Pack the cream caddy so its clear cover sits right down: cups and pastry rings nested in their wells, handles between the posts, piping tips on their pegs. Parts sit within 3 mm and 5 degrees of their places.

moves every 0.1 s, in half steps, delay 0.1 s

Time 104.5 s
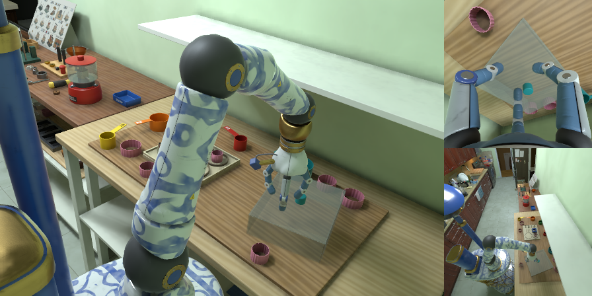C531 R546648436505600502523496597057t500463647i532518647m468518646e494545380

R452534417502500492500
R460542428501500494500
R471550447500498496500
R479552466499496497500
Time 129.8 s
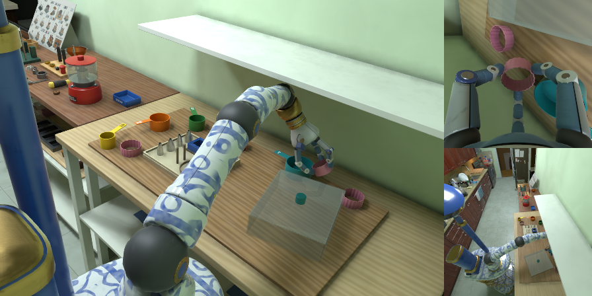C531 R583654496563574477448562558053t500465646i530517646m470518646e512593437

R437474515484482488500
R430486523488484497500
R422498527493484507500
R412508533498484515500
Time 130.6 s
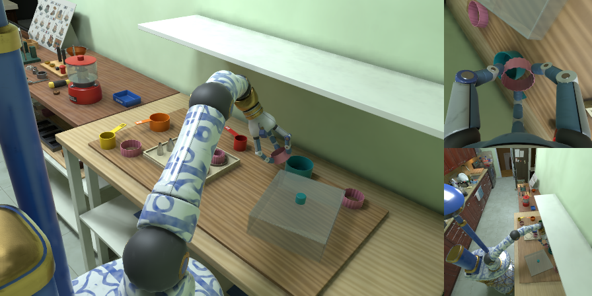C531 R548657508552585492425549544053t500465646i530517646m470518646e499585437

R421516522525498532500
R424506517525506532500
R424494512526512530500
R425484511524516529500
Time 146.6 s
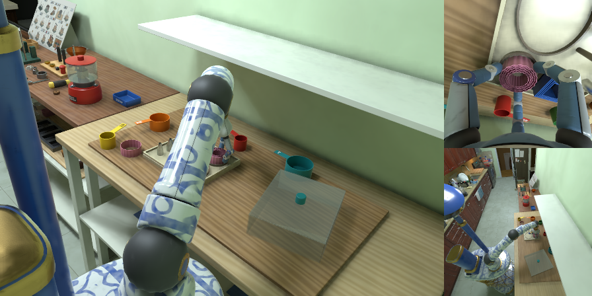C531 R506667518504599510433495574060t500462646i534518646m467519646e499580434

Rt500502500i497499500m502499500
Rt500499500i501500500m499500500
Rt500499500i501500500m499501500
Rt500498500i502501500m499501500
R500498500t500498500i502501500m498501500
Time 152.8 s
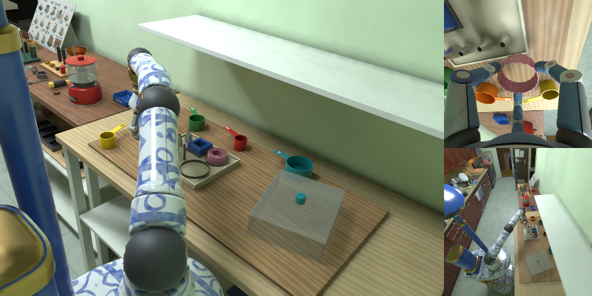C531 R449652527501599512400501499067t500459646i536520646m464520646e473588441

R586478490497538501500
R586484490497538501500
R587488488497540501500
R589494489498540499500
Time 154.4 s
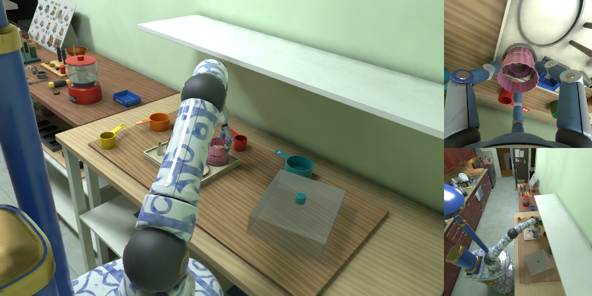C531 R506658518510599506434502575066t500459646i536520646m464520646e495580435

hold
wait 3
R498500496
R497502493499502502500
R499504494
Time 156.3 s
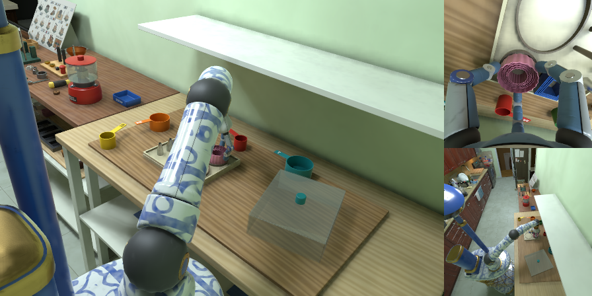C531 R506665518504600505435499576067t500458646i536520646m464520646e498583436

R501502498
R498502499500500496500
R498502499501500494500
R497502498501500494500
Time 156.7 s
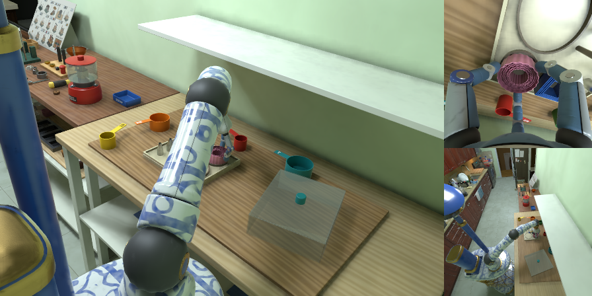C531 R506665518508600506435501576067t500458646i536520646m464520646e497582436

R498502499503500495500
R498506499
R498506499
hold
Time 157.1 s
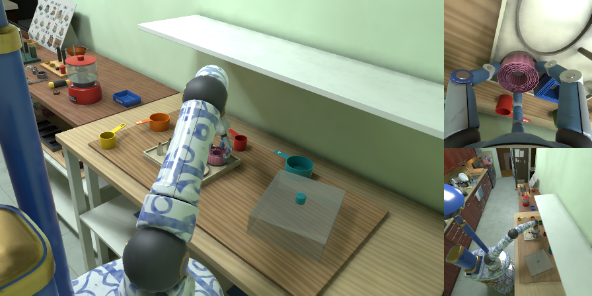C531 R506666518509599507435501576067t500458646i536520646m464520646e496581436

R500502500
Ri491493498
hold
Rt500506499i493495498m508495498
Rt500502500i497499500m502498500
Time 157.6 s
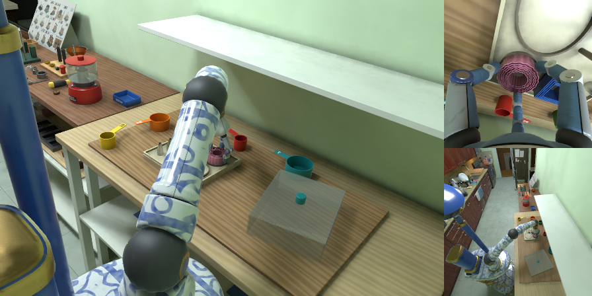C531 R506667518509599507435501576067t500458646i536520646m464520646e496581436

R500500500t500499500i500501500m499500500
Rt500499500i501501500m499501500
Rt500498500i502501500m499501500
Rt500498500i502501500m498501500
Rt500495500i505503500m495503500
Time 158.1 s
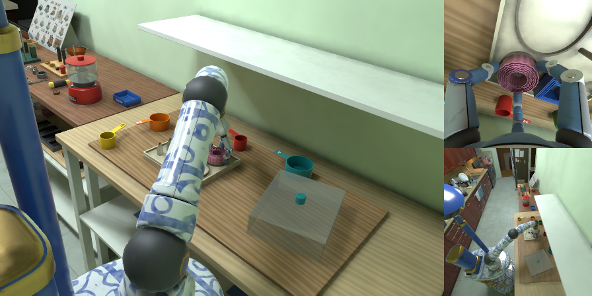C531 R506667518509599507435501576072t500456647i538521647m462521646e496582436

R500490500t500490500i509506500m491506500
R501478498t500486500i513508500m487508500
R503464499m490506500
R506458499501498498500
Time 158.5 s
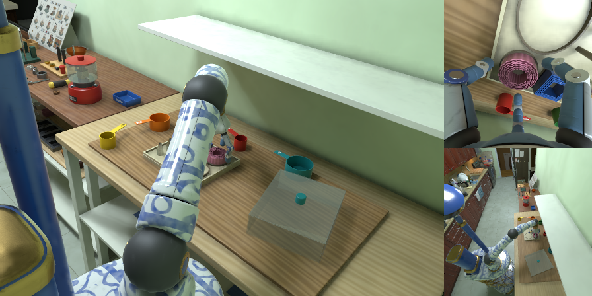C531 R506663518509599507435501576099t500442647i550528647m450529647e496580435

R523462497507496497500
R543472491512492496500
R568478488520488491500
R587484485526486488500
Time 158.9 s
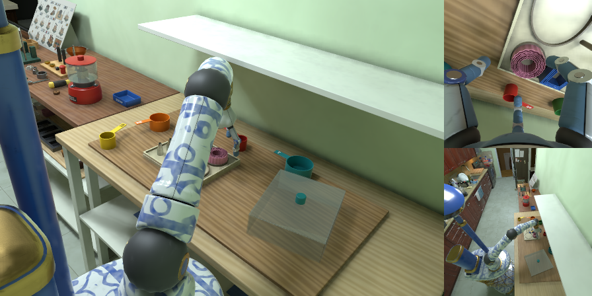C531 R517656516514597518429497571103t500441647i552530647m448530646e499573429

R598488482527486486500
R605492482527484486500
R605496482526484485500
R605496482526486485500
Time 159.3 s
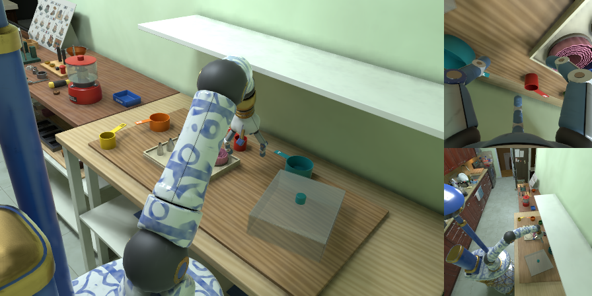C531 R539655513520590538421492561103t500440647i552530647m448530646e506566418

R607498483523488486500
R607498483520488486500
R603500486517490487500
R598500485513492489500
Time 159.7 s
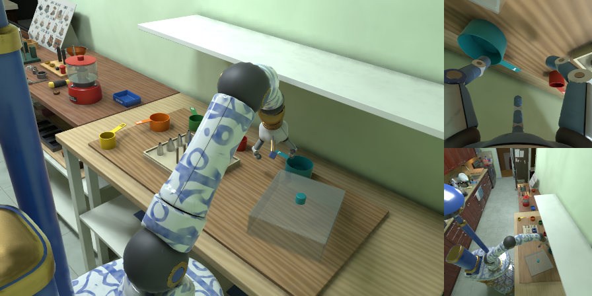C531 R558654511524583550416491554103t500440647i552530647m448530646e517566411

R586500490511496493500
R569500491508498495500
R546498493504498498500
R529500494
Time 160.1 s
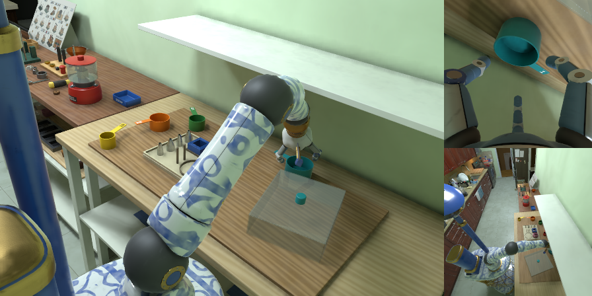C531 R573654509525579555415492551103t500440647i552530647m448530646e526570408

R515500498
hold
hold
hold
hold
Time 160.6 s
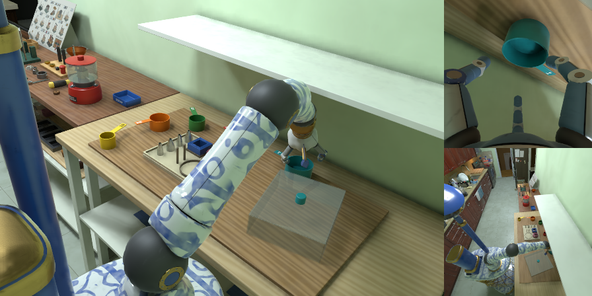C531 R575654509525579555414492551103t500440647i552530647m448530646e527570407

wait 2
R497506498499500502500
R494514494495500504500
R494524494490500508500
R498530496487500513500
R503536499482498517500
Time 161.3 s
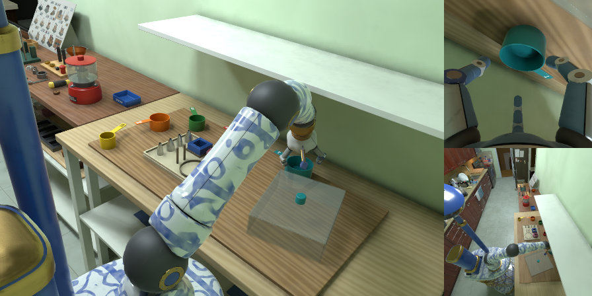C531 R574659508521584550415490552103t500440647i552530647m448530646e529573409

R508540502479498520500
R507540507473496521500
R507534511471496520500
R505524510472496518500
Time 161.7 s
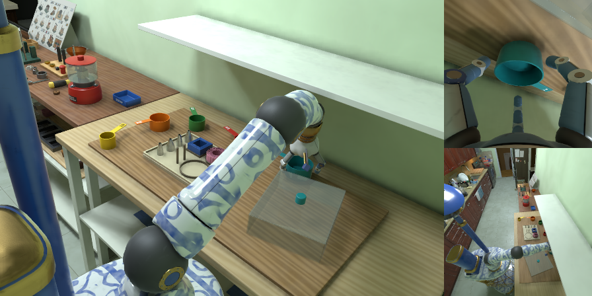C531 R575667508507594535416487552103t500440647i552530647m448530646e534587417

R503514507476498516500
R501504503481498512500
R500500500489498507500
hold
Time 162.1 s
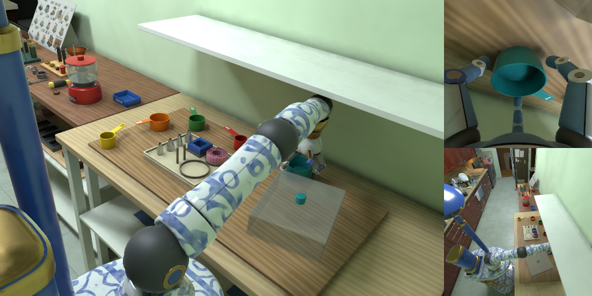C531 R575669509498598522416486552103t500440647i552530647m448530646e534602426

hold
hold
Rt500506500i497499500m503499500
Rt500508500i493496500m508496500
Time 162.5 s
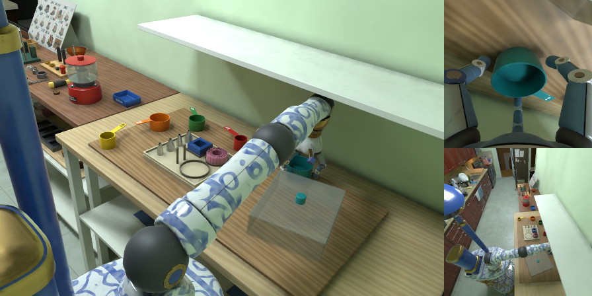C531 R575669509497598521416486552102t500442647i552530647m448530646e534602426

Ri489494500m511494500
Ri496498500m501500500
Rt500501500i497498500m503498500
Rt500505500i492495500m509495500
Rt500509500i487492499m515492499
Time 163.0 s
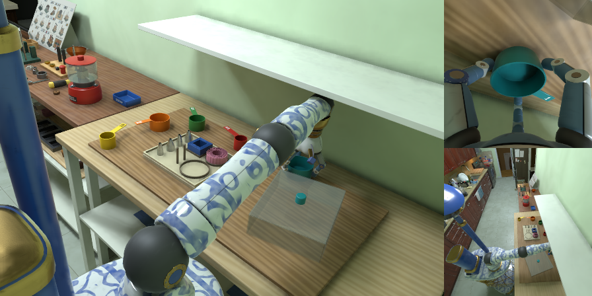C531 R575669509497598521416486552086t500448647i544525647m456525647e534602426

Rm513493499
R500498500t500509499
R504492500503500502500
R510486504507498504500
R522482506519496507500
R531480510529494511500
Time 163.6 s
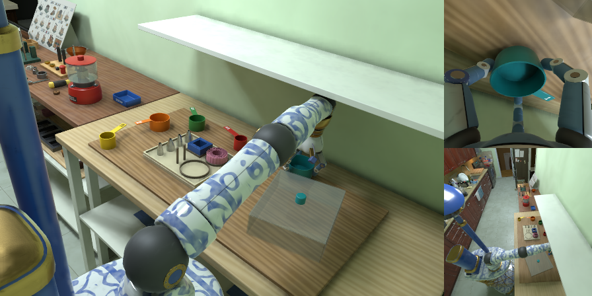C531 R576667509495597525416483551086t500449647i544525647m456525647e536603425

R538476511536494510500
R541476513539494510500
R543474510540494508500
R545474507539494505500
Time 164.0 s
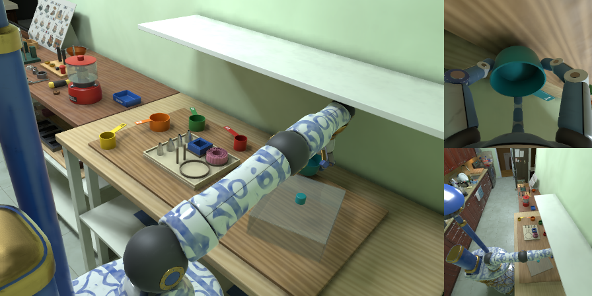C531 R585662513486585550415464539086t500449647i544525647m456525647e543605417

R546474505539494501500
R550474503542494497500
R553474497542496493500m511493498
R555472494540498489500
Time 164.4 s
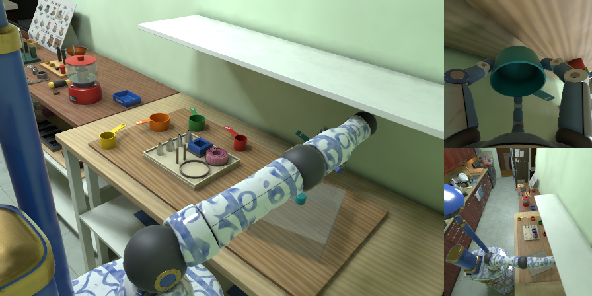C531 R593657514484571569414456525086t500449647i544525647m456525647e550608408

R559470492537500485500
R562472491537500483500
R561474488532500482500
R550478488523500481500
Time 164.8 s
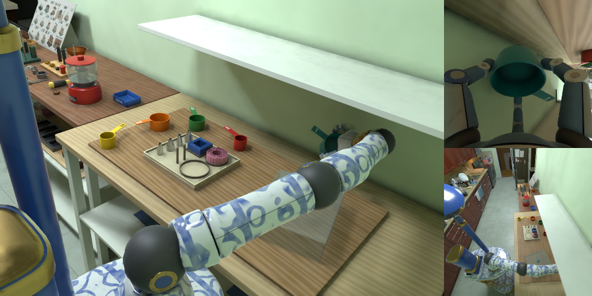C531 R607650512491550586408462512086t500448647i544525647m457525646e555613401

R524482487512500481500
R495482485503502480500
R458484481493504481500
R426488478485506486500
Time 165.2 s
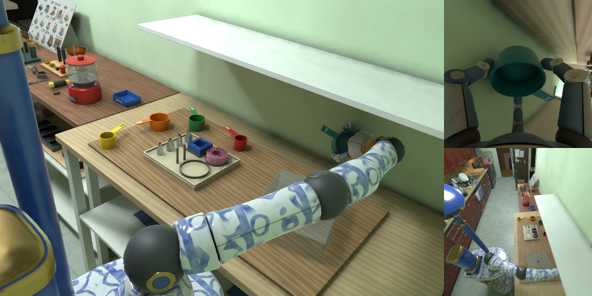C531 R609646510497547588404473511086t500448647i544525647m457525646e557606392

R402494480477506491500
R387498482474506493500
R382502486473504498500m510493499
R390502489476504501500
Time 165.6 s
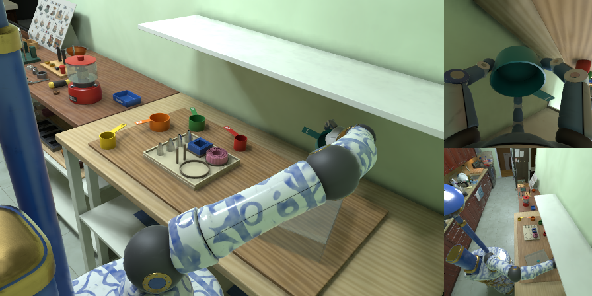C531 R589646506506559580403483520086t500448647i544525647m457525646e548582387

R431502493483502501500
R473500498492500502500
hold
hold
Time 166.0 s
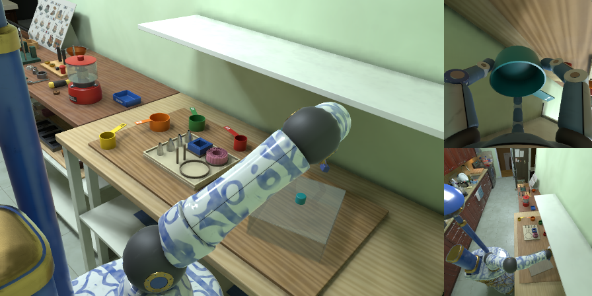C531 R578646504507566574404484523086t500448647i544525647m456525646e542575389

hold
hold
R453500497490502501500
R405502494479504504500
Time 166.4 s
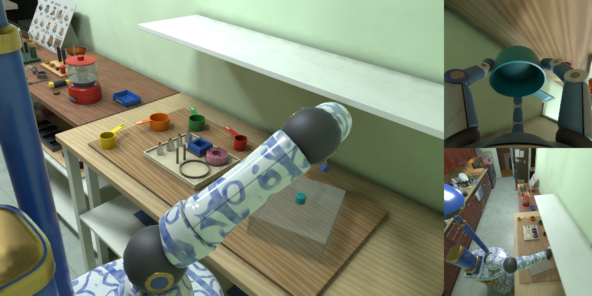C531 R577646504506567574404483523086t500448647i544525647m456525646e540573390

R379500494476506504500
R384502494475508506500
R388504495474508508500
R384504497474506508500
